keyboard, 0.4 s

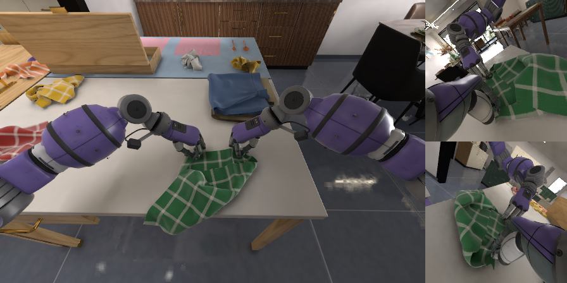R 90 432 315, -5 100 1, -100 -5 -4, 0, tips 14 42 123, 21 52 126, 2 49 125, -12 47 121. L -66 435 306, 9 100 1, -99 9 -7, 0, tips 16 -48 119, 21 -55 123, 4 -55 122, -13 -58 122. Base. Head 0 50. Camera 1248, 0 77 64, 100 0 0

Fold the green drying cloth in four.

L> d4 thumb 0 -6 -3 index 0 4 -1 middle 0 2 0 ring 0 2 0
